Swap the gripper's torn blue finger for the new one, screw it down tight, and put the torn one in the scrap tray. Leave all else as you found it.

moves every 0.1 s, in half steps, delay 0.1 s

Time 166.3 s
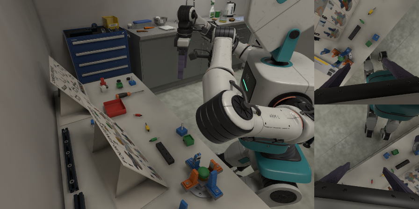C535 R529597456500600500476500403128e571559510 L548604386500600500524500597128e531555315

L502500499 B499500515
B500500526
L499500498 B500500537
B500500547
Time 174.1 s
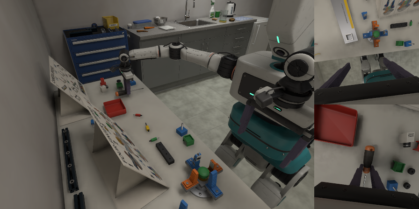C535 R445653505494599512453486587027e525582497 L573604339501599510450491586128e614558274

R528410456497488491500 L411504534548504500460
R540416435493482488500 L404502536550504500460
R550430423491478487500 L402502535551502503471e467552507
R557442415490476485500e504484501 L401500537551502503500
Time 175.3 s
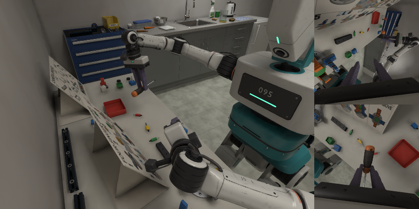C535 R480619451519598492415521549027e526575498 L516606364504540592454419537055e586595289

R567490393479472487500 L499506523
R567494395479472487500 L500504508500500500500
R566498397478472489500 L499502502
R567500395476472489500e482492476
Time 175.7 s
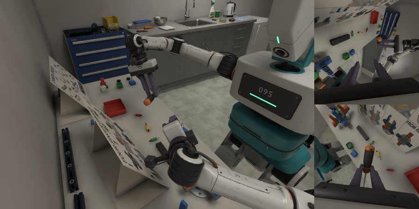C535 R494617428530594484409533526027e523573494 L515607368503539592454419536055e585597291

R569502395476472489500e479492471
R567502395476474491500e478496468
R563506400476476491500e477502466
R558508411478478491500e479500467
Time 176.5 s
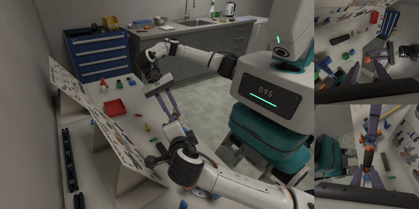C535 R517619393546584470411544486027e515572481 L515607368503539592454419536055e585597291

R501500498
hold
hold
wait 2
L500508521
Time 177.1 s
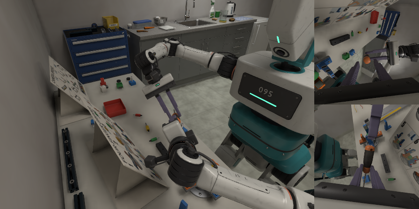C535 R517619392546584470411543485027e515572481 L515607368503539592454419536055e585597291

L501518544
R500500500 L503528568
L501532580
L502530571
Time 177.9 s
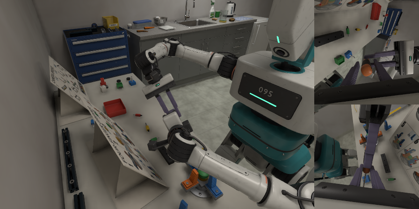C535 R517619392546584470411543485027e515572481 L516616389504539592454419536055e582603297

L501500498500500500460
L500498500500500500460
L500498500500500500460
hold
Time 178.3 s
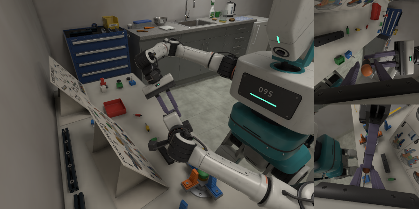C535 R517619392546584470411543485027e515572481 L516616389503539592454419536045e582603297

L500500500500500500466
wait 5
R500500500500500500519
hold
hold
hold
hold
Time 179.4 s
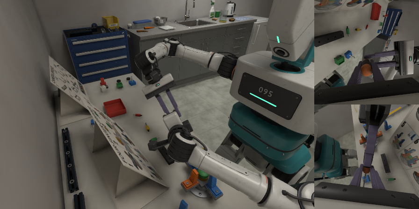C535 R517619392546584470411543485037e515572481 L516616389503539592454419536031e582603297

hold
R495490503
R485472510
R476456516502504499500
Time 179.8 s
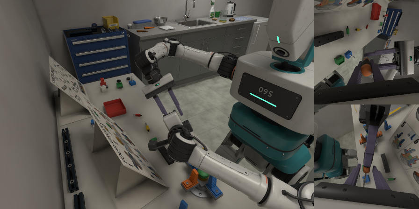C535 R516617393546584470411544485046e515572481 L516616389503539592454419536031e582603297

R472448517506510495500
R477462508515526490500 L500488500
R490492493528550481500 L501468498498500501500e497476495
R501514482538568476500 L502442494493502504500e493452494
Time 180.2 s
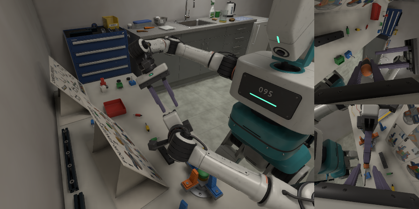C535 R511609395546583470412548497046e515569480 L516615389503539592454419536031e582602297

R505524476543576473500 L505418489487504509500e492428493
R506540473545580474500 L511388491485508514500e489416501
R505564468551584476500 L520364497483514522500e488402511
R499500502499496502500 L499502502502500501500e500504500
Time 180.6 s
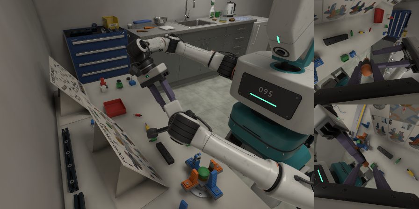C535 R513606391550580467439560552050e514566478 L516608382503558581457427553030e580587296

R495504515487470515500 L505510526528498490500
hold
L501494496502500501500
hold
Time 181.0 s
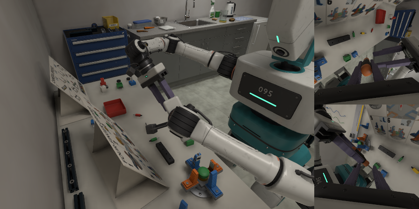C535 R513606391552578466441562552046e514567479 L516608381504559581457428554031e580587296

R497502503
R492494519 L502496494494502505500
R488484540 L508492488485506508500
R485478556502502501500 L514488481475512513500
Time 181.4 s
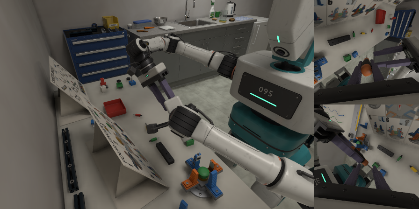C535 R512605394550580467440560553046e516567481 L517607381502562579460429557031e580584296

R484482562506508500500 L518486474467518519500
R488498547519524499500 L522482467460522522500
R496518526532540499500 L523478463456524520500
R502536513542554498500 L524476461455526518500
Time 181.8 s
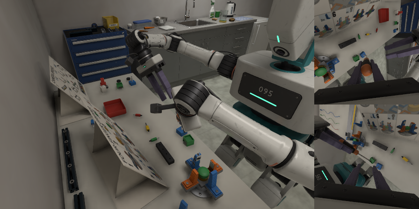C535 R509603404547582467446556562046e518567486 L520604375502578563476439576031e580575296

R502544507548566500500e507486504 L524476461454528515500
R503548503547574504500e506486502 L524476461454530514500
R504548501542576506500e506486502 L524478461455532512500
R502548501539578508500 L522482463458530508500
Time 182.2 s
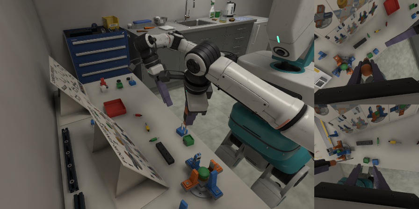C535 R510612406534591478485529595046e520565487 L525599367501595532501468595031e580560302

R502548499537580509500 L519486466463526506500
R504548499532580512500 L514504475472520502500
R504548499527582514500 L510522486481512501500
R502544499522580517500e497478482 L504532493492506500500
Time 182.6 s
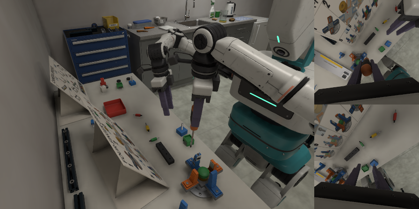C535 R511623406517598489542503591046e520562486 L530597359500600504521496598031e581553307

R502540499520574516500 L501536498498502499500
R502532499514558515500 L501526498
R502524499507540511500
R502512501503522505500 L499500502
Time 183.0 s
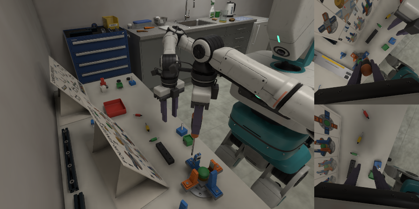C535 R511632406500600500585500553046e518558480 L530604358500600500524500597031e580555306

hold
hold
hold
hold
L500510500
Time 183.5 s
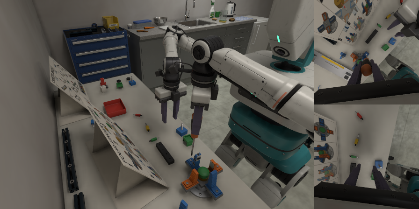C535 R511633406499600501588501548046e518558480 L530604359500600500524500597031e580555306

L500520500
L501522498
L501520498
L500516500
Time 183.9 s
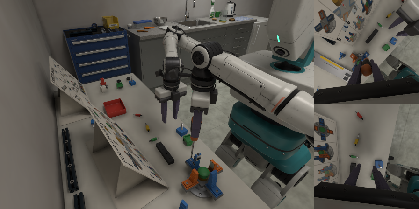C535 R511633406499600501588501548046e518558480 L530608359500600500524500597031e580557305

L500514500
L500514500
L500514500500492500500
L499510502500452500500
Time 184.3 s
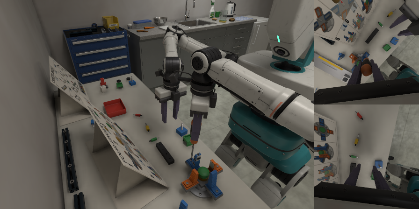C535 R512633406499600501588501548046e518558480 L530611359500600500522500598031e580558304

L499510502500408500500e508484500
L498510499502388501500e508482500
L498508499502386501500e508482500
L499508502502386501500e508480502
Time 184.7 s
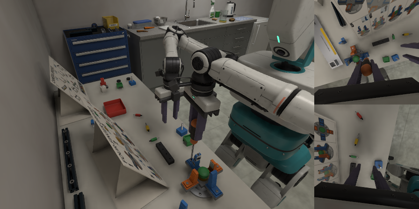C535 R512633406499600501588501548046e518558480 L530611359500600500457500590031e581555304

L499508502500386500500e507480504
L498508501500386500500e507482504
L498508501502384501500e509480505
L498508501502384501500
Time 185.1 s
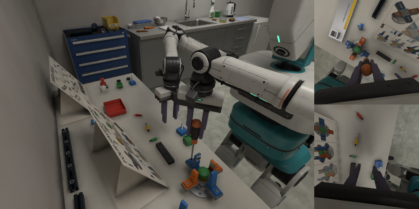C535 R511633406499600501588501548046e518558480 L530611359500600500403500525031e583551306

L499508502502386501500
L499508502500386500500
L498508501500386500500
L498508501501386502500e513470512
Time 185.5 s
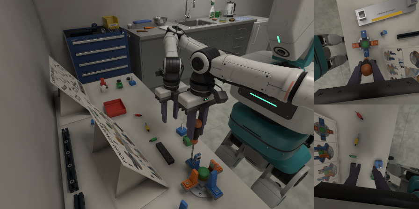C535 R512633406499600501588501548046e518558480 L530611359500600500419500442031e585546308

L498508501501386502500
L498508501499386502500
L498508501500386500500
L498508501499386502500
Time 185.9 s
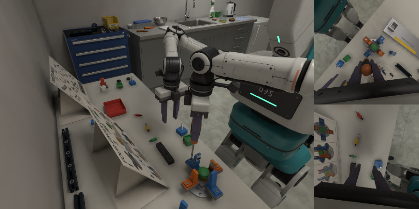C535 R512633406499600501588501548046e518558480 L530611359500600500492500400031e587540311

L498508499499386502500e516468524
L498508499499386502500
L498508499499386502500
L499508502499386502500
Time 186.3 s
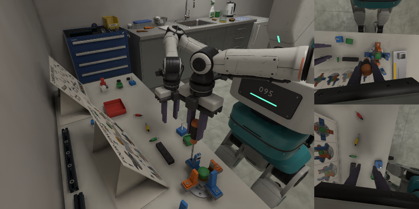C535 R512633406499600501588501548046e518558480 L530611358500600500571500430031e590533315

L500508500500386500500
L499508502500386500500e516472538
L499508502500392500500
L499508502499434502500
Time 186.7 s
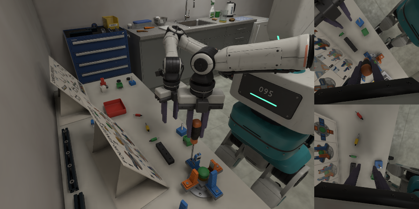C535 R512633406499600501588501548046e518558480 L530611358500600500600500509031e594527322

L499508502499478502500
hold
hold
L498498499
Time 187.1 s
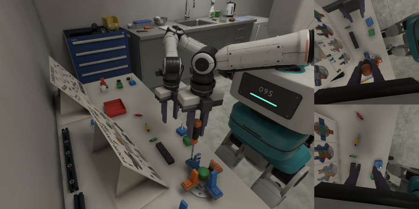C535 R512633406499600501588501548046e518558480 L530611358500600500596500528030e595525325

L498488499500508500500
L498488499500550500500
L500494500500594500500
R500500500 L499498502500612500500
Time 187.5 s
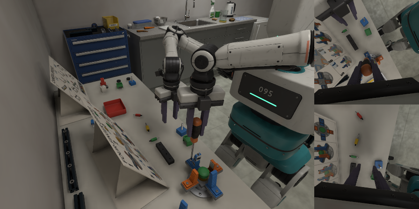C535 R511633406499600501588501548046e518558480 L530609358500600500600500491030e594527322

L499500502500614500500
L500500500500614500500
L500500500500614500500e487526473
L500500500500614500500
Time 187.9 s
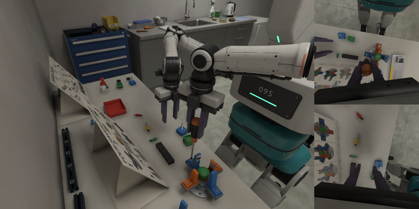C535 R511633406499600501588501548046e518558480 L530609359500600500565500424030e591532316

L499500502500616500500
L499500502500616500500e487526481
L500500500500614500500
L502500501500614500500
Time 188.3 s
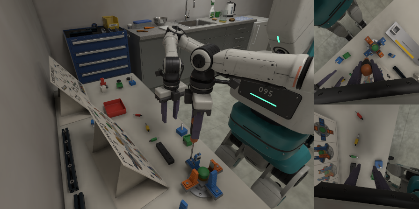C535 R511633406499600501588501548046e518558480 L530609359500600500482500402030e588538311

L500500500500616500500
L500500500500616500500e489526488
L500500500501616498500
L502500501500616500500
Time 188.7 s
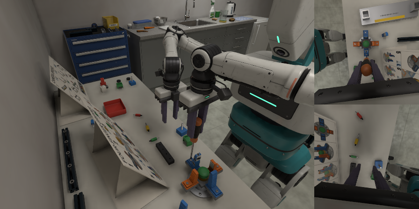C535 R511633406499600501588501548046e518558480 L530609359500600500408500462030e585546307

L502500501500614500500
L500500500498614499500e491518495
L500502500498616499500
L500500500500616500500
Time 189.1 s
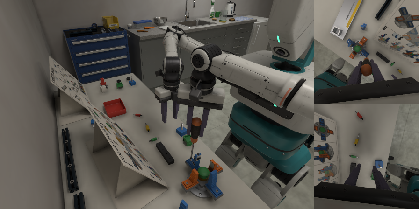C535 R511633406499600501588501548046e518557480 L530609359500600500412500547030e582551306

L501500498500616500500
L500502500500616500500
L502506501498608499500e494516498
L502512501498566499500
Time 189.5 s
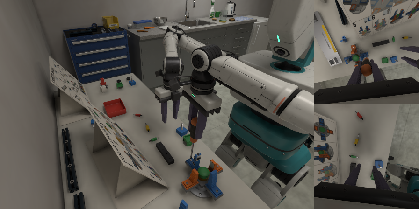C535 R511633406499600501588501548046e518558480 L530610359500600500470500595030e581556304

L500516500500514500500
L500512500500454500500
L498508501500406500500
L498508501500386500500
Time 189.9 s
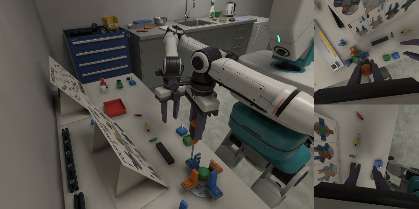C535 R512633406499600501588501548046e518558480 L530611359500600499454500589031e581555305

L498508499502382501500
L500508500502382501500e513478500
L499508502502382501500e512474503
L498508501500382500500e509480505
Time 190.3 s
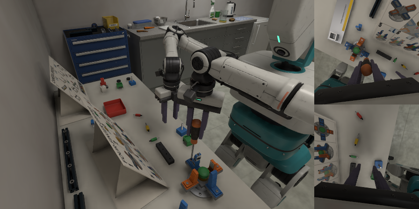C535 R512633406499600501588501548046e518558480 L530611359500600500405500531031e582552305

L498508501500382500500e508480507
L498508501502382501500e511476505
L498508501501382502500e513474506
L499508502499382502500e512476508
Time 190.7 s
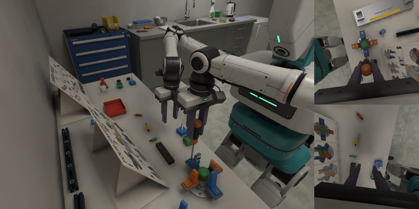C535 R512633406499600501588501548046e518558480 L530611359500600500422500437031e585545308

L498508501499382502500e514476510
L498508499502382501500e513474512
L498508499502382501500e514472515
L498508499499382502500
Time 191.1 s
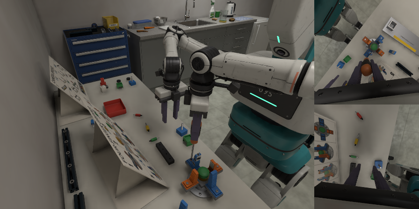C535 R512633406499600501588501548046e518558480 L530611358500600500489500401031e587541310

L499508502499382502500
L498508499499382502500
L498510499500382500500
L498510499500382500500
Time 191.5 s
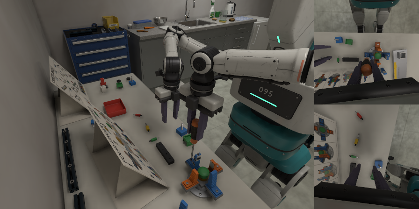C535 R512633406499600501588501548046e518558480 L530611358500600500577500437030e590533315

L500510500499382502500e517468534
L500510500499382502500e518468539
L499510502500390500500e514474538
L498510501500432500500
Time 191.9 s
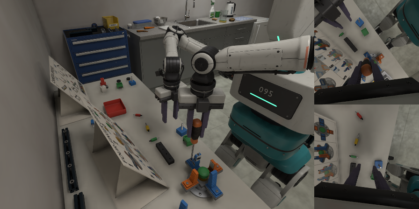C535 R512633406499600501588501548046e518558480 L530611358500600500600500508030e593528321

L498510499500476500500
hold
L500510500
L500508500499498502500
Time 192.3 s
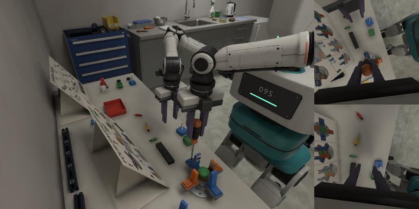C535 R512633406499600501588501548046e518558480 L530611358500600500596500527030e594526324

L500500500
L498490499500506500500
L498488499500548500500
L499492502500592500500
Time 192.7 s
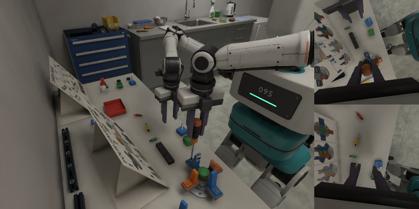C535 R511633406499600501588501548046e518558480 L530609358500600500599500512030e594527323

L499498502500612500500
L498500499500614500500
L500500500500614500500
L500500500500616500500
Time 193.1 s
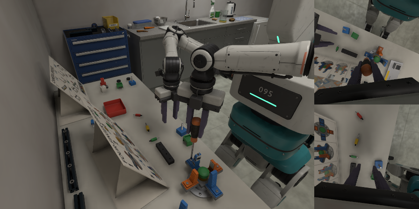C535 R511633406499600501588501548046e518558480 L530609359500600500573500432030e591533315

L500500500500616500500e488526478
L500500500500614500500
L500500500500614500500
L502500501500616500500
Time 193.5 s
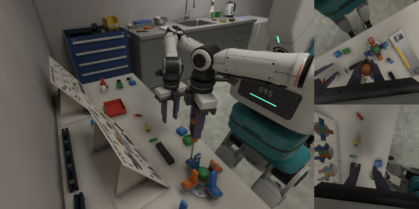C535 R511633406499600501588501548046e518558480 L530609359500600500494500400030e588539310

L501500502500616500500e488524486
L499500502500616500500
L500500500501616498500
L500502500501614498500
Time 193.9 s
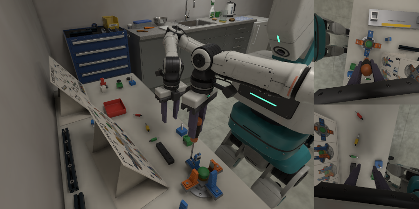C535 R511633406499600501588501548046e518558480 L530609359499600500425500434030e586544308

L500500500500614500500e492522493
L502500501500616500500
L502500501500616500500
L500500500500616500500
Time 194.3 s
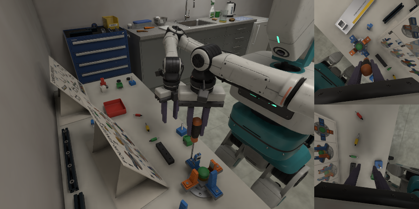C535 R512633406499600501588501548046e518558480 L530609359500600500401500516030e583550306

L500500500500616500500
L500500500498616499500e492516500
L500502500498616499500
L500504500500608500500
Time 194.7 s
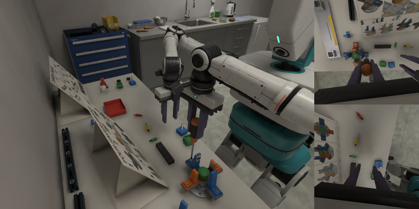C535 R511633406499600501588501548046e518558480 L530609359500600500450500587030e581555305

L500512500500566500500
L501516498500514500500
L500510500500454500500
L500510500500406500500
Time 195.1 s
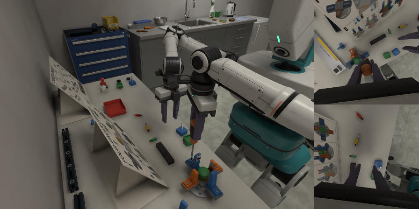C535 R512633406499600501588501548046e518558480 L530611359500600500473500596030e580558304

L500508500500386500500e510478501
L500508500500382500500e510476503
L500508500500382500500e510480503
L499508502500382500500e510480503
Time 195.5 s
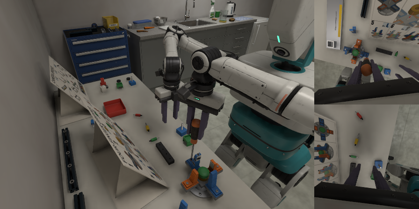C535 R512633406499600501588501548046e518558480 L530611359500600500409500542030e582552305

L499508502502382501500e507480504
L499508502502382501500e509478505
L498508501502382501500e511478505
L498508501502382501500e510478507
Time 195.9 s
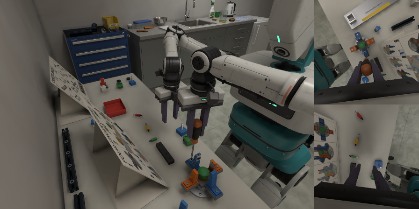C535 R512633406499600501588501548046e518558480 L530611359500600499406500466030e584549306

L498508501502384501500e510476507
L498508501502384501500e512476510
L499508502499382502500
L499508502499382502500
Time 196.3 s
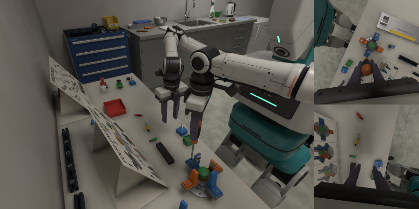C535 R512633406499600501588501548046e518558480 L530611359500600500467500406030e586543309

L498508501499382502500
L498508499502382501500
L498508499501382502500e515468519
L498508501499382502500e517466526
